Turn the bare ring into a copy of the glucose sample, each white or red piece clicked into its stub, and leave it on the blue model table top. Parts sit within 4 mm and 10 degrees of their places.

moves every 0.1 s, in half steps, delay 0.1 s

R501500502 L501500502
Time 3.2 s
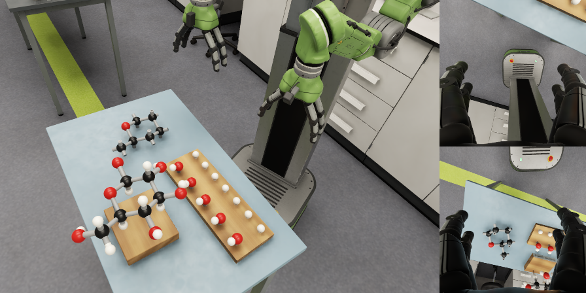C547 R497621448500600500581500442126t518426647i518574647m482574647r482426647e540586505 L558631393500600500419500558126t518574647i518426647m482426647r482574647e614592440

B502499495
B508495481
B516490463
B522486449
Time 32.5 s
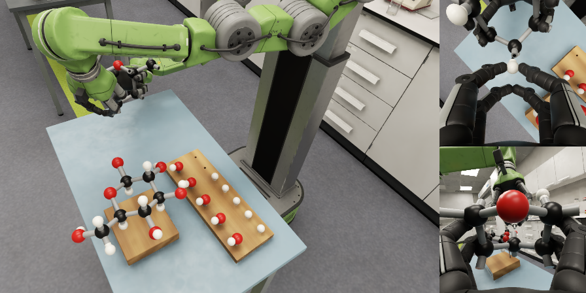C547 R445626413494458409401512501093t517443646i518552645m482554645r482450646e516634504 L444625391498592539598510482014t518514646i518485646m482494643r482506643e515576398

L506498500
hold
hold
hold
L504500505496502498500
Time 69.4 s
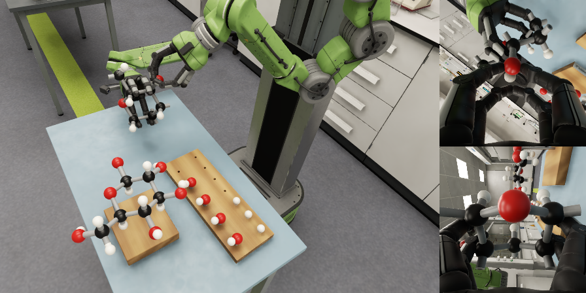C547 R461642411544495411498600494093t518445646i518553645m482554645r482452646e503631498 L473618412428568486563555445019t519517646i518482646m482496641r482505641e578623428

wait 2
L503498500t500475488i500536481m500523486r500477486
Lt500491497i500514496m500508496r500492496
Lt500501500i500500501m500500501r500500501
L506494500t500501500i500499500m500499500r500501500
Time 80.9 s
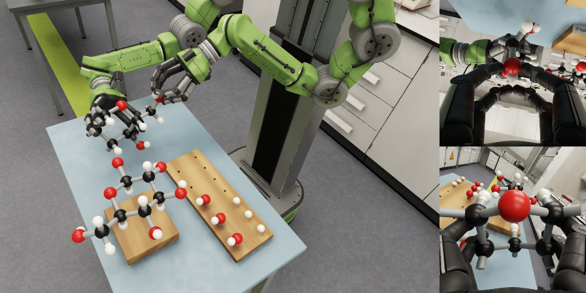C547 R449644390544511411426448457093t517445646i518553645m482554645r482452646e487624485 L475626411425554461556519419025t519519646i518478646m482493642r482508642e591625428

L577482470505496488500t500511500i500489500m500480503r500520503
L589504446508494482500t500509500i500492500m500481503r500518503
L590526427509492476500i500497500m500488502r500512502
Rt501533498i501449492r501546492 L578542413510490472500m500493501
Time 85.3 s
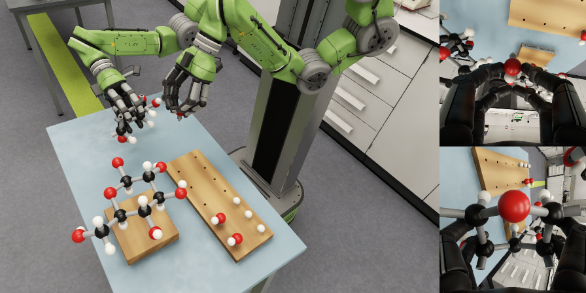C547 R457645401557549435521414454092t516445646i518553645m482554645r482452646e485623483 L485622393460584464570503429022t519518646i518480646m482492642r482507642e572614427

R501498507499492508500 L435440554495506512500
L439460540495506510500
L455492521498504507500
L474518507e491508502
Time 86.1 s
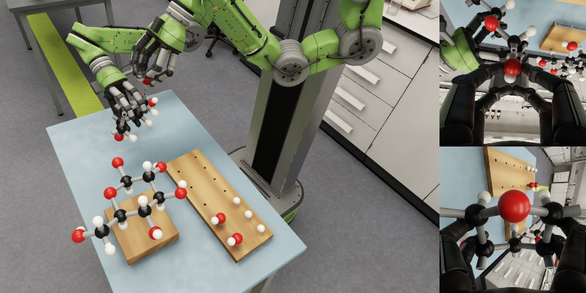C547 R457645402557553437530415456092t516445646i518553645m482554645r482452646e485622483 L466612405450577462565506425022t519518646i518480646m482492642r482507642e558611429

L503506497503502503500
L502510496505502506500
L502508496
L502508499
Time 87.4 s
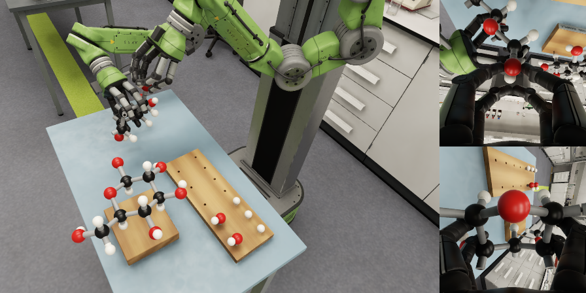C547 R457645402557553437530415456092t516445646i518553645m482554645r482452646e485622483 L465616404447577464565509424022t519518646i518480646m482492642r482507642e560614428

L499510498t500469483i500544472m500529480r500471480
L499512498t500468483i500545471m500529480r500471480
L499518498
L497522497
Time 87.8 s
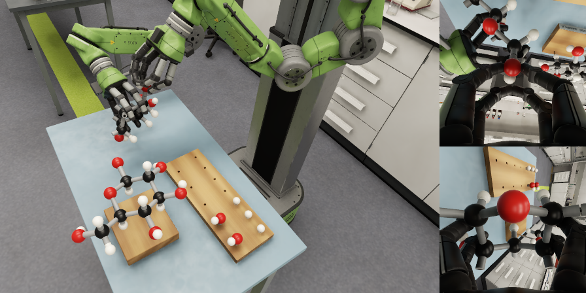C547 R457646402557553438530415456093t516444646i518553645m482553645r482451646e485622483 L464617404447577464564509424020t519517645i518481646m482495641r482504641e560614428

Ri500451493m500451493 L497522497i500545472
Ri500451492m500450492 L497522497
L497520497
hold
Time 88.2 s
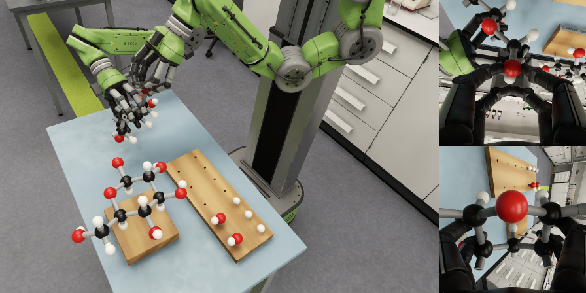C547 R457647402558553438530416455093t516442646i518551646m482552646r482449645e485622483 L464619404447577464564509424020t518517645i518481645m482495641r482504641e561615428

L499518498
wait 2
L502510499
L503500500
L504494502
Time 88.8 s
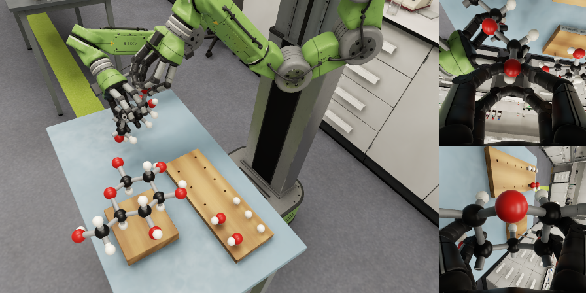C547 R457646402558553438530415456093t516442646i518551646m482551646r482449645e485622483 L464618404447577465564509424020t518517645i518481646m482495641r482504641e561615428

L504490502
L504490502
L504490502
L504492502
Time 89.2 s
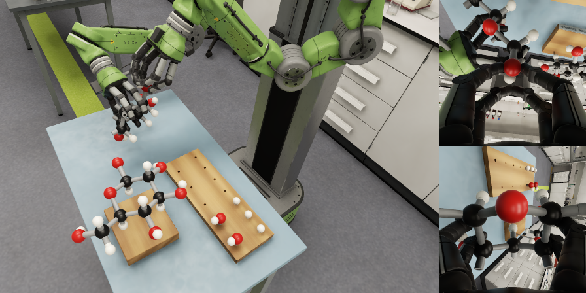C547 R457645402557553437530415457092t516443646i518551645m482552645r482449645e485622483 L465616404447577464565509424020t519517645i518481646m482495641r482504641e560614428

hold
L504494502
hold
Lt500476488i500536481m500522486r500478486
L503496500t500491497i500514496m500508496r500492496
L503498500t500501500i500499500m500500501r500500501
Lt500501500m500499500r500501500
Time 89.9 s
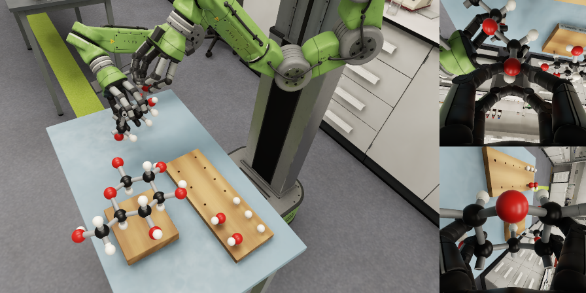C547 R457645402557553437530415456092t516443646i518551645m482552645r482449645e485622483 L465616404447577464564509424022t519518646i518480647m482493642r482505642e560614428

L504494502t500501500i500499500m500499500r500501500
L511480504t500502499i500499499m500499499r500502499
L525466505502498499500t500506500i500495500m500492501r500508501
L554466498503492497500t500512500i500489500m500482503r500519503
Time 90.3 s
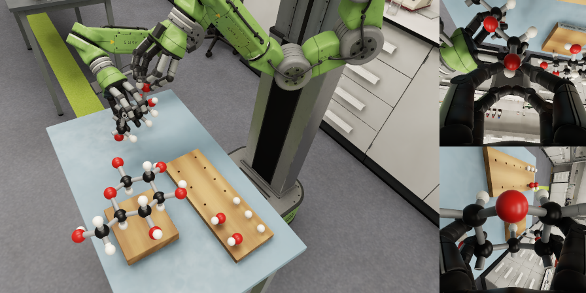C547 R457645402557553437530415456092t516442646i518551645m482552645r482449645e485622483 L466613405447577464565509424025t519520646i518479646m482492642r482507642e560613428

L579478487503488495500t500509501i500491500m500481504r500520504
L600492471505484490500m500485503r500516503
L612506455506480489500t500502501m500492502
L610518441506478489500t500501500m500496501r500504501
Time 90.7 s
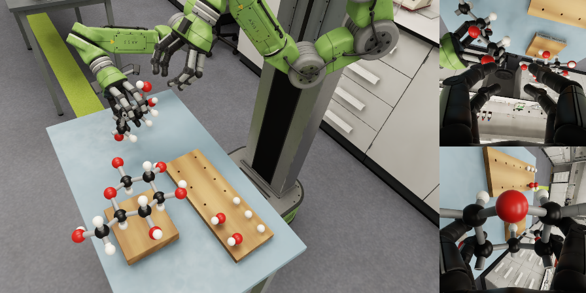C547 R457645402557553437530415456092t516442646i518551645m482552645r482449645e485622483 L484609400454580462572509431045t519530646i518469646m482472646r482527646e568611428

L604528433507476486500r500502501e564496500
L593536424507476486500e552498505
L584542416505478488500m500499500r500501500e538506510
L575550410506480489500e522510513
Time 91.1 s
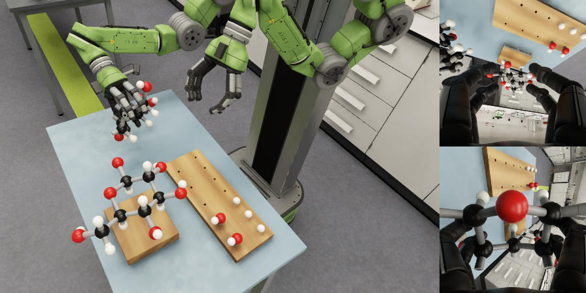C547 R457645402557553437530415456092t516442646i518551645m482552645r482449645e485622483 L506616385467585460583506444046t519531646i518469646m482470646r482530647e583611429

L566552405505482490500
L556558400503484492500
L546562398503486492500
L537564396502488493500
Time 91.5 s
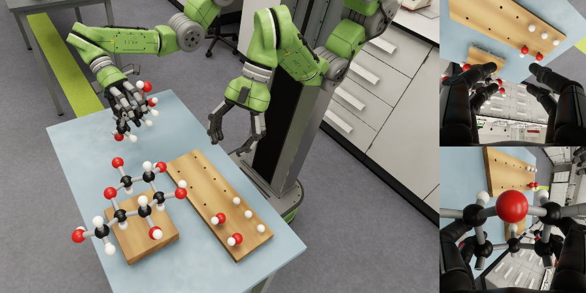C547 R457645402557553437530415456092t516442646i518551645m482552645r482449645e485622483 L520628364477589461589503455046t519531646i518469646m482470646r482531646e584614430

R501498502 L528566396500490494500
L518572396500492497500
L512572402500494497500
L504570414499494498500
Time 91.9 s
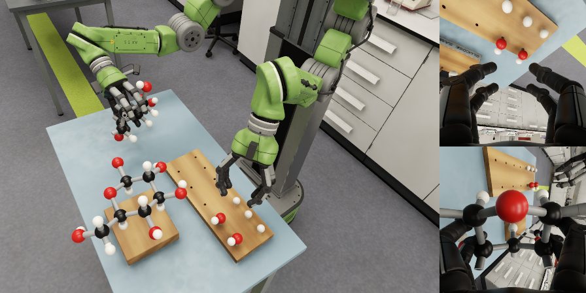C547 R457645402557553437530415456092t516442646i518551645m482552645r482449645e485622483 L525643342483591462592501461046t519531646i518469646m482469646r482531646e578619423

L500566431
L499556456
L498544480
L500526494
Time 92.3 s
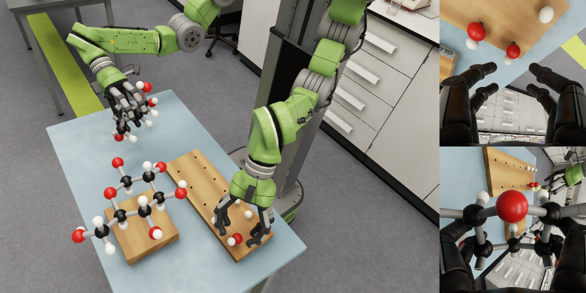C547 R457645402557553437530415456092t516442646i518551645m482552645r482449645e485622483 L525657328484591461593500462046t519531646i518469646m482469646r482531646e574622416

hold
hold
hold
hold
L500524503502500499500t500495500i500505500m500505500r500495500
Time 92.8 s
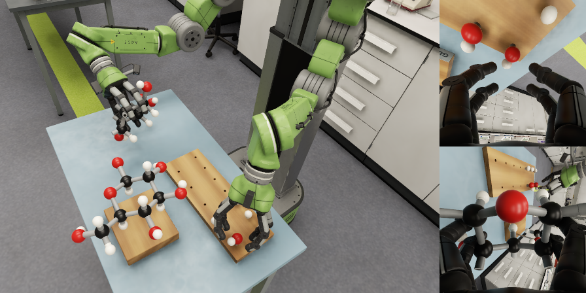C547 R457645402557553437530415456092t516442646i518551645m482552645r482449645e485622483 L525659328484590461593500463046t519531646i518469646m482469646r482531646e574623416

L498544504t500489500i500511500m500511500r500489500
L498532504t500488500i500511500m500512500r500488500
L500512503t500488500i500511500m500512500r500488500
Lt500499500i500502500m500502500r500498500
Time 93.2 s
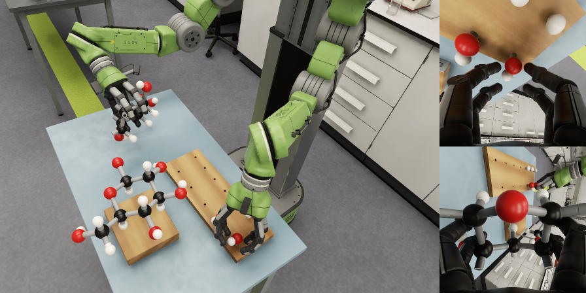C547 R457645402557553437530415456092t516442646i518551645m482552645r482449645e485622483 L525666328485591461593500463028t519521646i518477646m482478647r482522647e575624417

Lt500497498i500506498m500505498r500495498
Lt500493497i500512496m500509496r500491496
Lt500491497i500513496m500511496r500489496
Lt500490497i500513496m500509497r500491497
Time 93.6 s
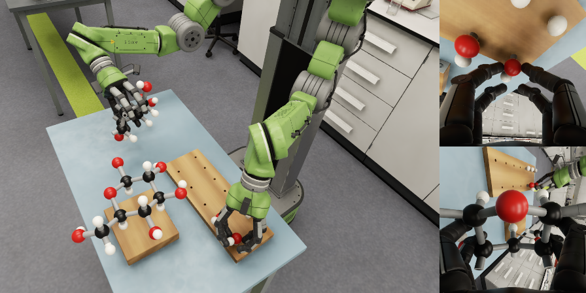C547 R457645402557553437530415456092t516442646i518551645m482552645r482449645e485622483 L525666328484591461593500462023t519519646i518480646m482485645r482515645e575624417

hold
Li500513496
R504496507496500501500 L501496502
R506492513490498501500 L501490502
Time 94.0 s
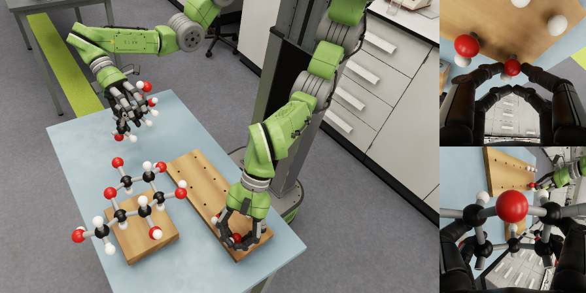C547 R457645402557553437530415457092t516442646i518551645m482552645r482449645e486623484 L525666328484591461593500463022t519518646i518480646m482493642r482507642e575624417

R508492515486494499500 L501476502
R509492516483492499500 L501464504
R507492517479492500500 L493450514503502503500
R507490517476492500500 L484438527505504506500
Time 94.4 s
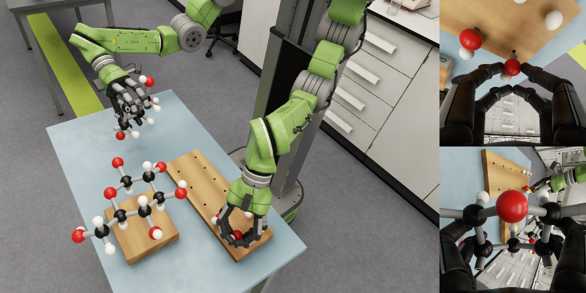C547 R458644405560546434532411466092t516442646i518551645m482552645r482449645e487624486 L525661329484591461593500462022t519518646i518480646m482493642r482507642e574623416

R509490519472490498500 L470426545509504508500
R510490521470488499500 L459422560511506509500
R509490519472488498500 L450422570515508511500
R509490519475490498500e494500502 L447426576517508514500e487470498
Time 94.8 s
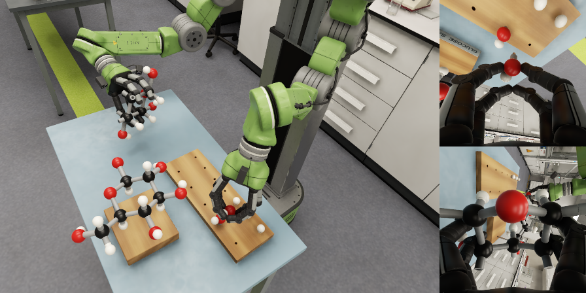C547 R460641409565532431533406488092t516442646i518551645m482552645r482449645e487625488 L518646338478592467591508460022t519518646i518480646m482493642r482507642e573620416

R509492516479492500500 L447430579519508515500
R508492515482494500500 L444432581520508517500
R508492515486494499500 L442436583521510518500
R506492513489496499500 L441438584521510518500
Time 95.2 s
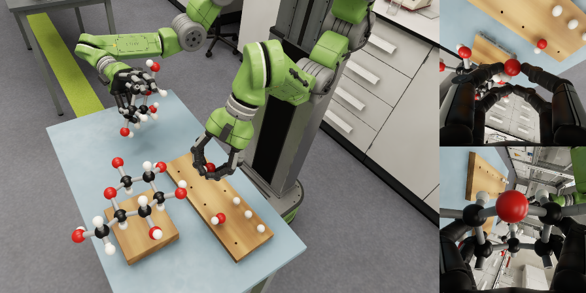C547 R461639412569519431532405506092t516442646i518551645m482552645r482449645e487626490 L505631355466592480587523457022t519518646i518480646m482493642r482507642e571614416

R504494507494498500500 L441440584520510517500
L439442585519510518500
R503498500 L436446585519510518500
L436448585520510517500
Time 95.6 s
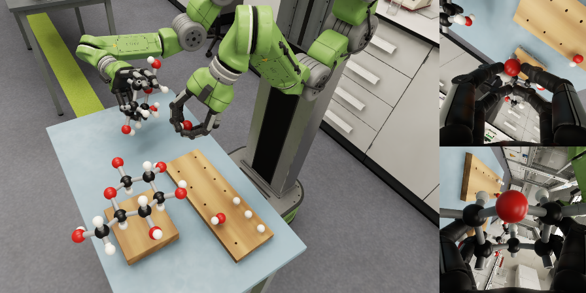C547 R462638414571515431532406512092t516442646i518551645m482552645r482449645e487626490 L491618373453588495580540455022t519518646i518480646m482493642r482507642e566611415

L435454586519508515500
L434460582515508514500e463496500
L437470574511506512500e466494506
Re500500500 L443486563509504511500e467504505
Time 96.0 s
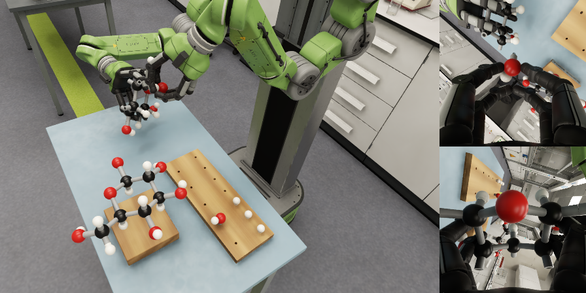C547 R462639414571515431531406512092t516442646i518551645m482552645r482449645e487626490 L474607393443582509571555456022t519518646i518480646m482493642r482507642e557610415

L456506544
L470518526504502505500
L486514512
hold
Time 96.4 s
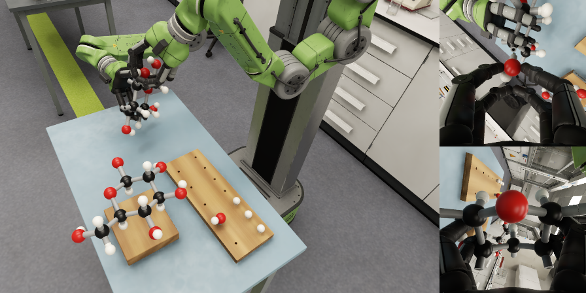C547 R462639414571515431531406512092t516442646i518551645m482552645r482449645e487626490 L465609401441579513569559457022t519518646i518480646m482493642r482507642e554612416

L504498502
hold
hold
hold
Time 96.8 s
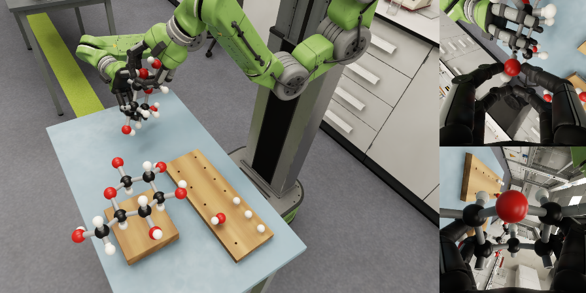C547 R462638414571515431531406512092t516442646i518551645m482552645r482449645e487626490 L465609402440579514568559457022t519518646i518480646m482493642r482507642e554612416

L503506497501496507500
L505512496502492514500
L504510499502494511500
L503506503
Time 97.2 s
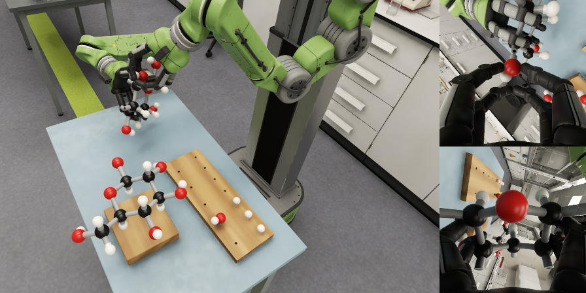C547 R462639414571515431531406512092t516442646i518551645m482552645r482449645e487626490 L465611401435575512566564460022t519518646i518480646m482493642r482507642e557615417

L498506504
R501498502 L498506504
L498506504
L500506506
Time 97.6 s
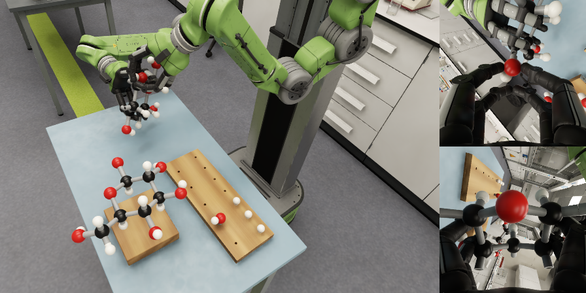C547 R462639414571515431531406512092t516442646i518551645m482552645r482449645e487626490 L464612402434574512566564460022t519518646i518480646m482493642r482507642e558617418

L500504506
L501504504
hold
hold
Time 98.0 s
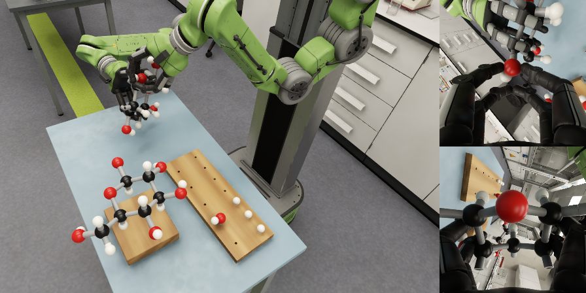C547 R462639414571515431531406512092t516442646i518551645m482552645r482449645e487626490 L463613403434574512565564460022t519518646i518480646m482493642r482507642e558617418

hold
L500504503t500483493i500525489m500512494r500488494
L500508506t500473486i500539478m500525484r500475484
R503496500498500501500 L498510507t500469482i500544472m500530479r500470479
L497510508t500468482i500545471m500530479r500470479
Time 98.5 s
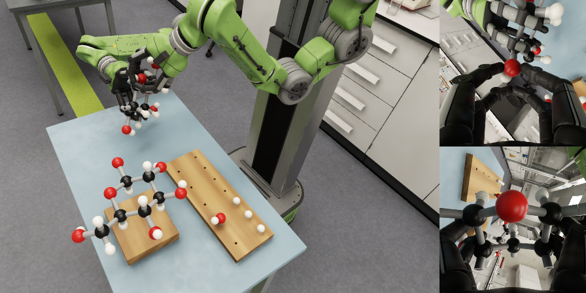C547 R462639414571515431531406511092t516442646i518551646m482551645r482449645e487626490 L463614403434574512565564460020t519517646i518481646m482495642r482505641e558618418

L495514510t500469483i500545472r500471480
L495518510m500529480
L494518511
L494520511
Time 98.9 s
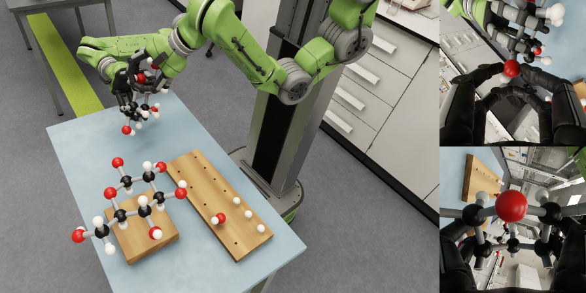C547 R462640414571514431530405512092t516442646i518550645m482551645r482449645e487626490 L462615404434574512565565460019t518516645i518481646m482495641r482505641e558618419

hold
hold
hold
L501510504
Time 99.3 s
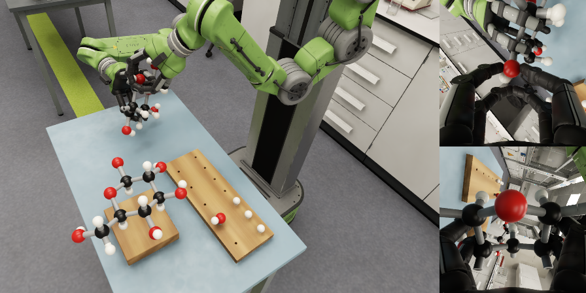C547 R461640415571513431529405512092t516442645i518550645m482550645r482448645e487626491 L462616404434574512565565460019t518516645i518480645m482495641r482505641e558618419

L506504500
L506498498
L506494495
L506494495
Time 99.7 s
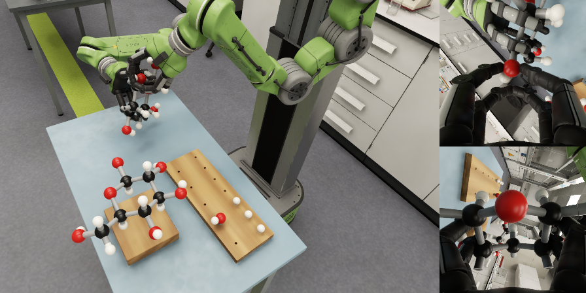C547 R462639414571514431530406512092t516442646i518550645m482551645r482449645e487626490 L463614403434574512565565460019t519516645i518481646m482495641r482505641e558618419

R503496500 L506494495
L506494498
hold
hold
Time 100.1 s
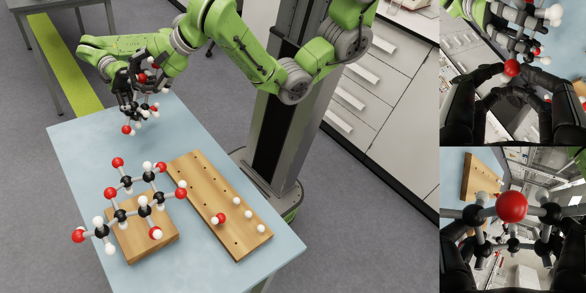C547 R462638414571515431532406512092t516442646i518550645m482551645r482449645e487626490 L463614403434574512565564460019t519516645i518481646m482495641r482505641e558618418

L502498499t500475488i500536482m500523486r500477486
L500500500t500491497i500513496m500508496r500492496
Lt500501500i500500501m500500501r500500501
L504494499t500501500i500499500m500499500r500501500
L512482487t500501499i500499499m500499499r500501499
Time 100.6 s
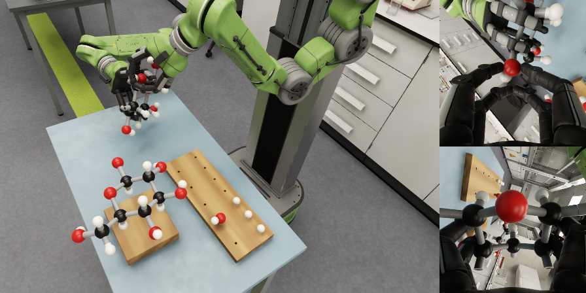C547 R462639414571515431531406512092t516442646i518550645m482551645r482449645e487626490 L463614403434574512565564460023t519518646i518479647m482494642r482507642e558618418

L523474475t500502499i500499499m500499499r500501499
L546486465497500500500t500506500i500495500m500492501r500508501
L570506455496500498500t500512501i500489500m500481503r500518503
L587528448493502495500i500491501m500480504r500519504
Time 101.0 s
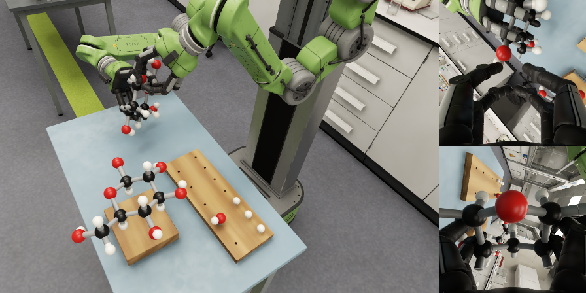C547 R462639414571515431532406512092t516442646i518550645m482551645r482449645e487626490 L471611396434574511565564460030t519522645i518477646m482489642r482511642e560617417

L596546445491504492500m500485503r500515503
L593560442488504489500m500492502r500509502
L586566438484504488500m500496501
L578570434478506484500
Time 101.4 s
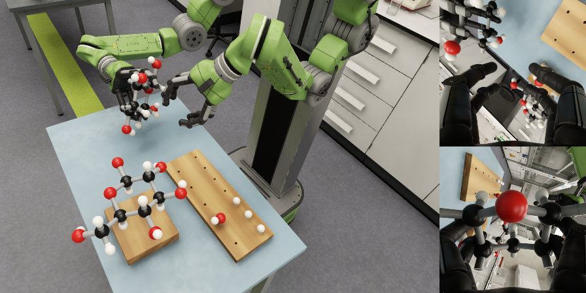C547 R462638414571515431532406512092t516442646i518550645m482551645r482449645e487626490 L491621384439579507568557453045t519530646i518469647m482471646r482529646e572620420

L573572428474508480500m500498500
L563574423469510477500r500501500
L555576420465510475500
L545576415464510473500
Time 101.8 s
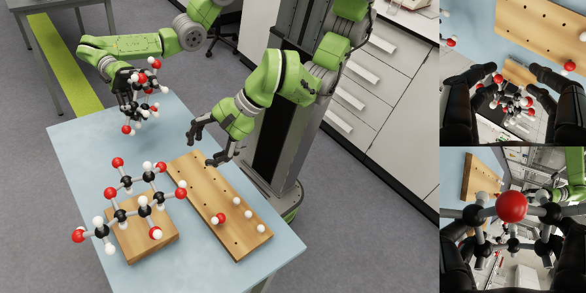C547 R462639414571515431532406512092t516442646i518550645m482551645r482449645e487626490 L506637368451587494571536439046t519531646i518469647m482469646r482530646e578621423

L537574412464512473500
L527566418467510478500
L516558427474506483500
L509546447482504489500
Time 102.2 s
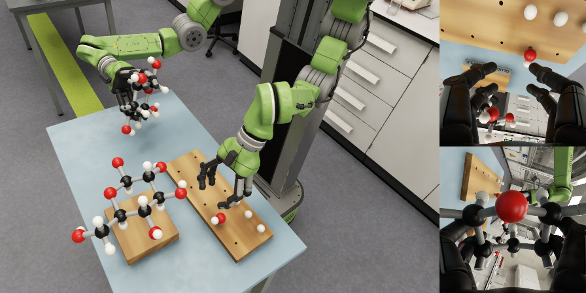C547 R462639414571515431532406512092t516442646i518550645m482551645r482449645e487626490 L514653349465591477569508428046t519531646i518469647m482469646r482531646e578624422

L505532466489502494500
L501516483
hold
L501500502
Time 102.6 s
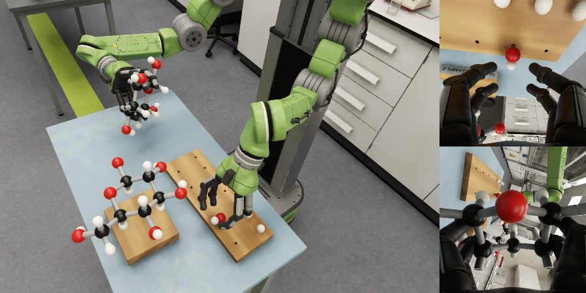C547 R462639414571515431532406512092t516442646i518550645m482551645r482449645e487626490 L514659342469591472568501427046t519531646i518469647m482469646r482531646e576625420

hold
L501504502t500498500i500503500m500502500r500498500
L501524502t500493500i500509500m500508500r500492500
L501542504497500500500t500489500i500512500m500512500r500488500
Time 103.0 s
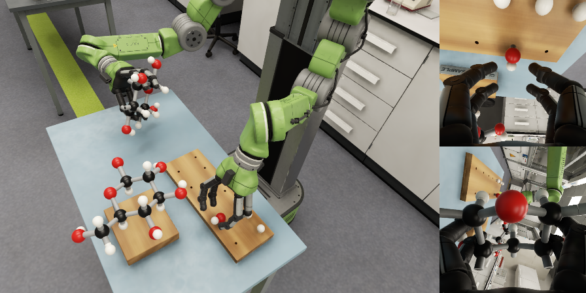C547 R462639414571515431532406512092t516442646i518550645m482551645r482449645e487626490 L514661342469591471568500427040t519528646i518472647m482471646r482529646e577625421

L501532504t500489500i500513499m500512500r500488500
L503512503t500489500i500507500m500511500r500489500
Lt500498500i500506499m500505499r500495499
L501500502t500496498i500511496m500507497r500493497
